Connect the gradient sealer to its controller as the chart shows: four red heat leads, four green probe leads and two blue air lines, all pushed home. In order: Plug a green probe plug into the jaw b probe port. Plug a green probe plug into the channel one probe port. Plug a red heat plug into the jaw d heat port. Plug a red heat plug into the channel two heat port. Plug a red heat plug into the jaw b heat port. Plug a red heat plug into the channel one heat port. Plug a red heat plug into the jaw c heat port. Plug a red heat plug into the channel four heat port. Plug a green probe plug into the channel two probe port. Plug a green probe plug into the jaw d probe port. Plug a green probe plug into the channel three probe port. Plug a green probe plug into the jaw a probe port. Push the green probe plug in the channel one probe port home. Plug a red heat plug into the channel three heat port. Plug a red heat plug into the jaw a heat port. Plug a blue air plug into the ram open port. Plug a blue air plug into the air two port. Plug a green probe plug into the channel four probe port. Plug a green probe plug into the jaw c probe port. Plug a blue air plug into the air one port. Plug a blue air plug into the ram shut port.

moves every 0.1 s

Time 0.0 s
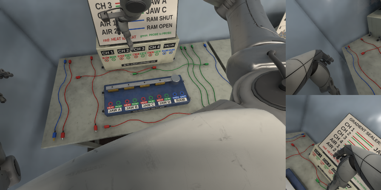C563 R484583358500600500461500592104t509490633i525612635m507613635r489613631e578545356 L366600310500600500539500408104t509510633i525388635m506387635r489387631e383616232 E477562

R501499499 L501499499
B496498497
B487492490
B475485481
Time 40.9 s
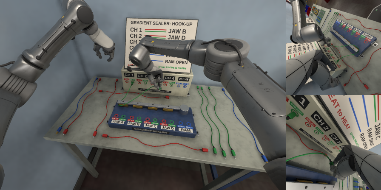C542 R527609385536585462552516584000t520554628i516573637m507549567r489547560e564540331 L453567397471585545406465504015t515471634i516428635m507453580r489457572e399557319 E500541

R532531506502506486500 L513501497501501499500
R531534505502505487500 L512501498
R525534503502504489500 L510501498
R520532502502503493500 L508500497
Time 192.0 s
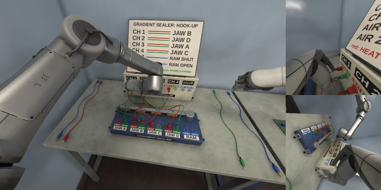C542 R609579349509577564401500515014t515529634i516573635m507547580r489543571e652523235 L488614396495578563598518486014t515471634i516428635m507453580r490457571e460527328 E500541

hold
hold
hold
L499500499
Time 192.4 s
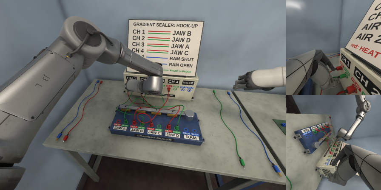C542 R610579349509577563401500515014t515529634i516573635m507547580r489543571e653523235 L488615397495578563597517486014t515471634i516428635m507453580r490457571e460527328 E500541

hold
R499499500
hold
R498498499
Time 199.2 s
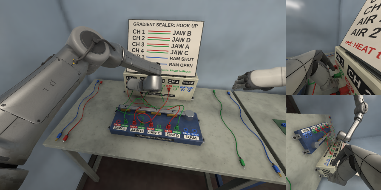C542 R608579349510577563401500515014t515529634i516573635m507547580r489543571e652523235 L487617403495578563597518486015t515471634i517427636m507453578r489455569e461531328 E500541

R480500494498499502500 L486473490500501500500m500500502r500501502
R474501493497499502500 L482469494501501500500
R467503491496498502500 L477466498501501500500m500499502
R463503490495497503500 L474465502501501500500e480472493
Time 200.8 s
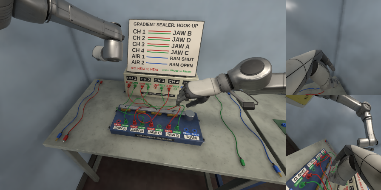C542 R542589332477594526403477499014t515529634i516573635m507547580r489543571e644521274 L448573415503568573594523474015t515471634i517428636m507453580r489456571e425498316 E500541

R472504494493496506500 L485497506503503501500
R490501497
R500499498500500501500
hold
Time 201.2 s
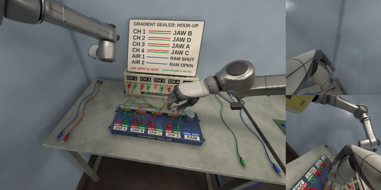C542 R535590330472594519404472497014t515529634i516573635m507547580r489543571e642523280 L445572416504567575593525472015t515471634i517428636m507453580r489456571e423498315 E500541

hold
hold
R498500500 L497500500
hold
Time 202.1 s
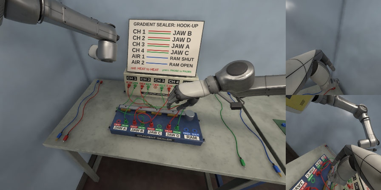C542 R535590331472594519404472497014t515529634i516573635m507547580r489543571e642524280 L444572417504566575593525473015t515471634i517428636m507453580r489456571e423499315 E500541

B505514494
B510528488
B515540483
B518549480
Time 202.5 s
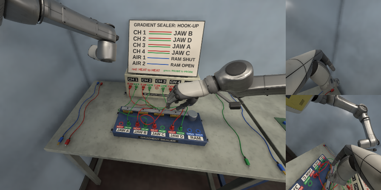C542 R534590331471594519404471497014t515529634i516573635m507547580r489543571e640524282 L443572417504566575593525473015t515471634i517428636m507453580r489456571e420499316 E500541

B519552479
B518549480
B515542482
B511531487
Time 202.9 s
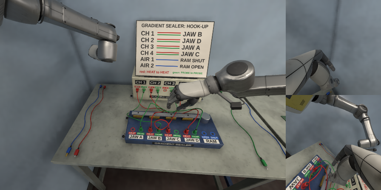C542 R536590331472594519404472498014t515529634i516573635m507547580r489543571e643524279 L445573416505567574593524472015t515471634i517428636m507453580r489456571e424498314 E500541

B506516493
hold
hold
hold
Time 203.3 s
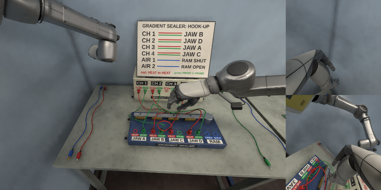C542 R535590331472594519404472497014t515529634i516573635m507547580r489543571e642524280 L445572416504566575593525472015t515471634i517428636m507453580r489456571e423498315 E500541

hold
hold
R485501498494499498500 L494501501499498498500
R474504496489498496500 L494501502498497497500
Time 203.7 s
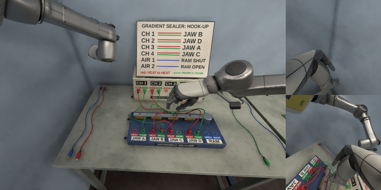C542 R533591330472595515404472498014t515529634i516573635m507547580r489543571e640523283 L444572417504567574593524474015t515471634i517428636m507453580r489456571e422499315 E500541

R463507495486498494500 L492504503497496496500
R456508493484498494500 L490508503496495496500
R452509492485498494500 L490511503496495496500
R450510491486498495500 L491514503497495496500
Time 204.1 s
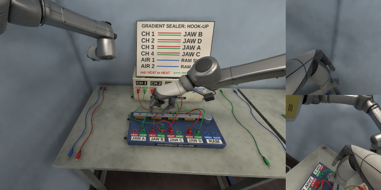C542 R516595327481598492402481500014t515529634i516573635m507547580r489543571e623518302 L440576418503571571596517479015t515471634i517428636m507453580r489456571e421502316 E500541

R450511491487498495500 L491515502497496496500
R451511491488498496500 L491517502497496496500
R451512491489498497500 L491518502497496497500
R451512491490499497500 L492520502498497497500
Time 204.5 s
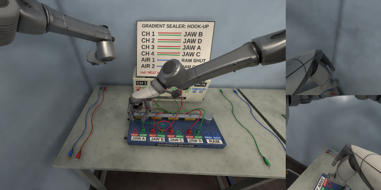C542 R495600323489595473401488499014t515529634i516573635m507547580r489543571e600518318 L437584420502574567598511485015t515471634i517428636m507453580r489456571e421508319 E500541

R451513491490499497500 L493521502498497497500
R451513491491499497500 L492522501498497498500
R452514491492499498500 L493523501498497498500
R452515491493499498500 L494524501498498498500
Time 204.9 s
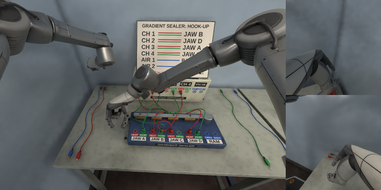C542 R474606319495591458400494499014t515529634i516573635m507547580r489543571e576524327 L434594421502576565599507489015t515471634i517428636m507453580r489456571e420515322 E500541

R453516491493499498500 L494525501498498498500
R454517491493499499500 L493526501499498498500
R454518491493500499500 L494528502499498498500
R454519492494500499500 L495530501498498498500
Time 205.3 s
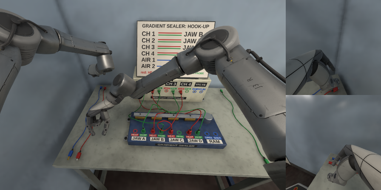C542 R453614314499585448400497497014t515529634i516573635m507547580r489543571e554533330 L431607422503577563600503492015t515471634i517428636m507453580r489456571e420523324 E500541

R455521492495500499500 L495531501499498498500
R457523492495500499500 L494533501499498499500
R462524492496500499500 L495534500499498499500
R468525494497500500500 L497534500
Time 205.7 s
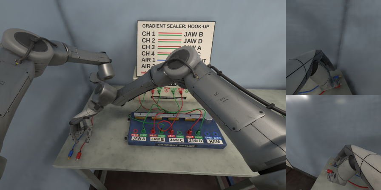C542 R436622311502581441400500496014t515529634i516573635m507547580r489543571e533546327 L428620423503579562600501495015t515471634i517428636m507453580r489456571e422534327 E500541

R478525496498500500500 L498531499500499500500
R488523497 L500526499
R496513498 L501514498
R500504499 L501503498500500500500
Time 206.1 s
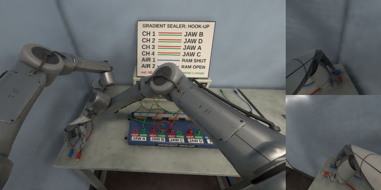C542 R427633309504579439400501495014t515529634i516573635m507547580r489543571e525555324 L427633424502579561600500496015t515471634i517428636m507453580r489456571e424543328 E500541

R501499500
hold
hold
hold
R502499499 L502498499
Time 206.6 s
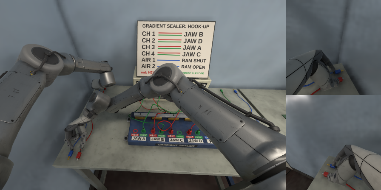C542 R427633310503579439400501496014t515529634i516573635m507547580r489543571e525556324 L427634424503579561600500496015t515471634i517428636m507453580r489456571e424543328 E500541

R504499499 L504497498
hold
hold
R501499498
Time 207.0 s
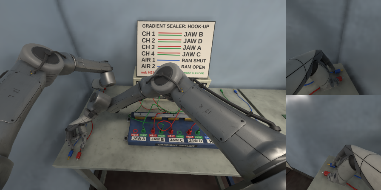C542 R428633310503579439400500496014t515529634i516573635m507547580r489543571e526555324 L428633423503579561600500496015t515471634i517428636m507453580r489456571e424543328 E500541

hold
hold
R503503494499501500500 L502503502500499500500
R504510487499502500500 L503510508500498500500
R504514487500503500500 L504514508500498500500
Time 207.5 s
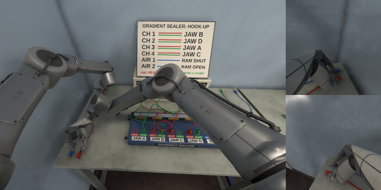C542 R428635307502579438400501497014t515529634i516573635m507547580r489543571e527557325 L428636426502579561600500497015t515471634i517428636m507453580r489456571e426547329 E500541

R503514491500503501500 L503514505501498500500
R502511494 L501510501
R501508497 L501507499
L501503499
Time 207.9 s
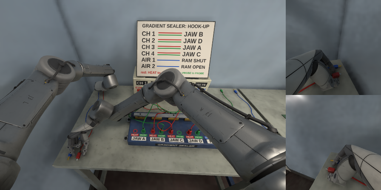C542 R428641305500579438400500500014t515529634i516573635m507547580r489543571e528561324 L428641427501579561600500499015t515471634i517428636m507453580r489456571e429553329 E500541

R501501499
hold
R501499499
Rt500499500 Li500501500
Rt500502500i500496500 Lt501497500i500505500
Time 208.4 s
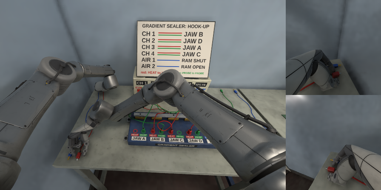C542 R428641305500579438400500500014t515529634i516573635m507547580r489543571e528561324 L429641427501579562600500499014t515471634i517428636m507453580r489456571e429553330 E500541

Rt500503500i500495500 Lt501496501i500506500
Ri500495500 Li500506500
Rt500503500i500495500 Lt500496500i500506500
Rt501503500i501495500 Lt501494500i500506500
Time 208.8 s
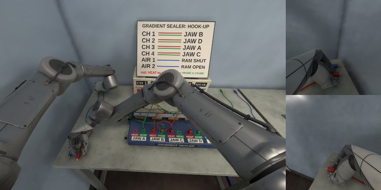C542 R428641305500579438400500500009t516532634i516568635m507547580r489543571e528561324 L429641427501579562600500499008t515468635i517434636m507453580r489456571e429553330 E500541

Ri501495500 Lt501494500i501506500
Rt501503501i501495500 Lt501497500i501505500
Ri500495500 Lt501489496i502513495m500500499r500500499
Rt500501500i500497499 Lt503475490i505526488m500500496r500500497
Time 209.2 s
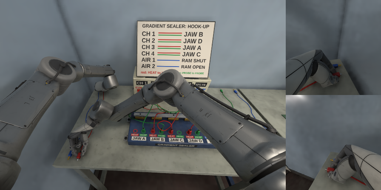C542 R428641305500579438400500500004t516535635i517562636m507547580r489543571e528561324 L429641427501579562600500499003t516465635i517439636m507453580r489456571e429553330 E500541

Rt502517494i503482493m500500498r500500498 Lt502475490i504524489
Rt503532486i506469484m500500496r500500497 Lt502480493i503518492m500500496r500500497
Rt505540480i508463478r500500497 Lt502481493m500500497r500500497
Rt505538481m500500497r500500497 Lt502481493m500500497r500500497
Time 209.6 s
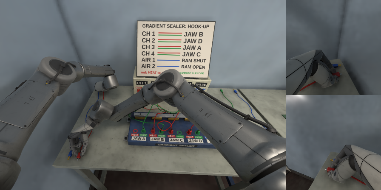C542 R428641305500579438400500500000t516537634i518560635m507547577r489543568e528561324 L429641427501579562600500499001t516463634i517439636m507453575r489456567e430553330 E500541

Rt505539480i508462477m500500497r500500497 Lt502481493m500500497r500500497
Rt505538481m500500497r500500497 Lt502481493m500500497r500499497
Rt504538481i508461477m500500497r500501497 Lt502481493m500500497r500499497
Rt504538481m500500497r500501497 Lt502481493m500500497r500499497
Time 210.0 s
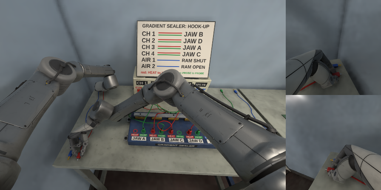C542 R428641305500579438400500500000t516537634i517561635m507547574r489544565e528561324 L429641427501579562600500499001t516463634i517439635m507453572r489456563e430553330 E500541

Rt504538481m500500497r500501497 L501498498t502481493m500500497r500499498
R502495499t504538481m500500497 L501494497t502481493m500499497
R502490500t504538481m500500497r500501498 L501488496500499500500t502481493r500498499
R503484501501500500500t504538481m500501497 L502481494t502481494
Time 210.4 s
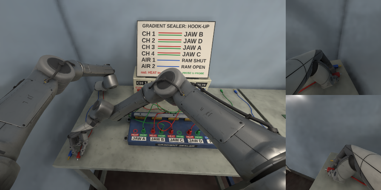C542 R429640305500579438400500500000t516538634i518561635m507547570r489545561e529560325 L429639427500579562600500500002t516463634i517439635m507452568r489454561e429551329 E500541

R505480502502500501500t504538481r500502499 L504474491t502481494
R509478501503500502500t504538481 L506467488500499500500t502479492i504522490e497472498
R512476500503500502500t504538481 L508460485500498500500t503474490i505525488
R515475499504501503500t504538481 L511457483500497500500t503470487i505529485
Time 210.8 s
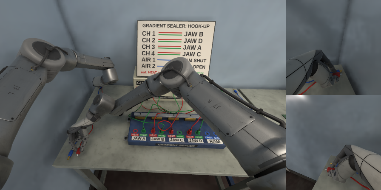C542 R432630306498581442400498500001t516538634i518561635m507548568r489547560e534551327 L431626422500578562600499501002t516463634i520440635m507451568r489453560e426537328 E500541

R516477499505500503500t504538481 L512456482501497499500t504466484i504532482
R518480498506500504500t504538481 L514457482501497499500t505463482i507536479
R518481497507500505500t504538481 L514458481500496500500t505461480i507538477
R519482497507500505500t504538481 L514459480500495500500t505461480
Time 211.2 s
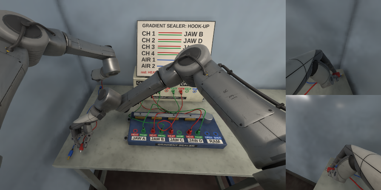C542 R439621306492586450400491500001t516538634i518561635m507548568r489547560e545543330 L436607415497577563600498506001t516463634i518440635m507452568r489453560e424522325 E500541

R520483496508500505500t504538481 L515459480501495499500t505461480
R520484496509500505500t504538481 L516459480501495499500t505462480
R521485495509500506500t504538481 L517459479501495499500t505462480
R522486495510500507500t504538481 L518460479502494499500t505462480
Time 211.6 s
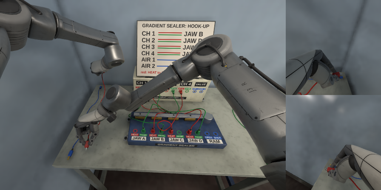C542 R447615305485591462401483499001t516538634i518561635m507548568r489547560e557537330 L442590406494576565599497513001t516462634i518439635m507452568r489453560e424509320 E500541

R523487495512500508500t504538481 L518461479502493499500t505462481
R522488495513500508500t504538481 L518463480501493499500t505462481
R521490494513500508500t504538481 L517467480501492499500t505462481e512482494
R519492494513500508500t504538481 L516470481502492499500t505462481
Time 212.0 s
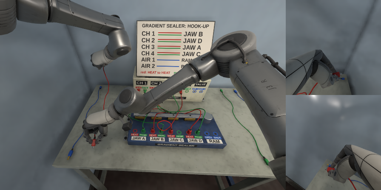C542 R455610305473594480404471495001t516538634i518561635m507548568r489547560e570535330 L449575398489574566597494523001t516462634i518439635m507452568r489453560e427500316 E500541

R517494494513501508500t504538481 L515474483502493498500t505462481
R516495494513501508500t504538481 L514478485502493498500t505462481
R514495494514500509500t504538481 L513481486502492499500t505462481
R513497495514500509500t504538481 L512485488502492499500t505462481
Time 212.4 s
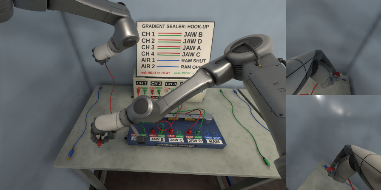C542 R462608303460592500409461489001t516538634i518561635m507548568r489547560e580537329 L454565391483572567594491533001t516462634i518439635m507452568r489453560e431495314 E500541

R512498495513500508500t504538481e516512497 L511488489502493499500t505462481
R511499495514500508500t504538481e514513497 L510490490502493499500t505463481
R509499495515501509500t504538481e513518497 L510492490502492498500t504470487i506531484m500499499r500500499
R506500496511501507500t504538481e510516498 L507496493502494499500t503477491i504524489m500499498
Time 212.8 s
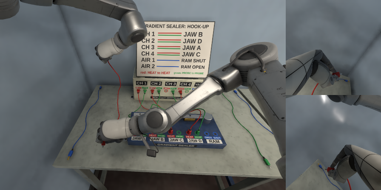C542 R466607303449584520414452481001t516538634i518561635m507548568r489547560e587542328 L459561387477571567589488544001t516463634i518440635m507451568r489453560e435493314 E500541

R502500497t504538481e504508499 L503499497501497500500t502482494i503519492
Rt504538481e503504500 Lt502482494m500501500
Rt504538481 Lt502482494i503519492
Rt504538481 L499499498t502481494
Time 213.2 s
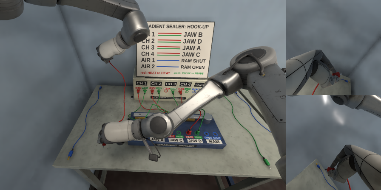C542 R466608302447581523416451479001t516538634i518561635m507548568r489547560e587545328 L459561387475570567588487546002t516464634i517440635m507451567r489453559e436494314 E500541

Rt504538481 Lt502481494i503518493m500500501
Rt504538481 Lt502481493r500500501
Rt504538481
R499499498t504538481 L499499499
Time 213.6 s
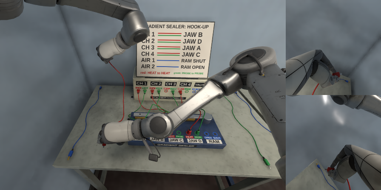C542 R466608302447581523416451479001t516538634i518561635m507548568r489547560e587544328 L459561387475570567588487546002t516463634i517439636m507452567r489453560e436494314 E500541

Rt504538481
Rt504538481
Rt504538481
Rt504538481 Lt502482494
Rt504538481 B500500498
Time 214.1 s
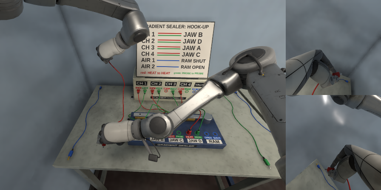C542 R466607302447581523416451479001t516538634i518561635m507548568r489547560e587544328 L459561387475570567588487546002t516463634i517439636m507451568r489453560e436494314 E500541

Rt504538481 B498499489
Rt504538481 B495499474
Rt504538481 B492498459
Rt504538481 L503498497500500500500 B490498446
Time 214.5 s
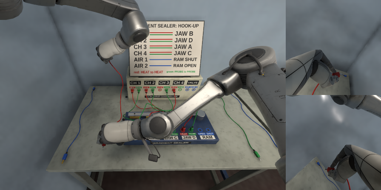C542 R466608302447582523415451479001t516538634i518561635m507548568r489547560e588544327 L459561387476570567588487546002t516463634i517439636m507451568r489453560e436493313 E500541

Rt504538481 B489497437
Rt504538481 L501499498 B488497434
Rt504538481 B488498436
Rt504538481 B490498442
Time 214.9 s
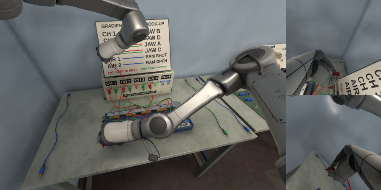C542 R466607302447581523416450479001t516538634i518561635m507548568r489547560e586544328 L459561387475570567588487546002t516463634i517439636m507451568r489453560e435494314 E500541

Rt504538481 B492498453
Rt504538481 B494498469
Rt504538481 B497499486
Rt504538481
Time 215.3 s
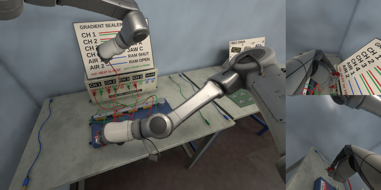C542 R466607302446581523416450479001t516538634i518561635m507548568r489547560e586544328 L459561387475570567588488546002t516463634i517439636m507451568r489453560e435494315 E500541

Rt504538481
Rt504538481
Rt504538481
Rt504538481
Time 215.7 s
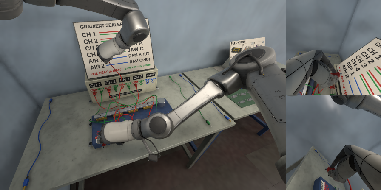C542 R466608302447581523416451479001t516538634i518561635m507548568r489547560e587544328 L459561387475570567588487546002t516463634i517439636m507451568r489453560e436494314 E500541

Rt504538481
Rt504538481
Rt504538481
Rt504538481
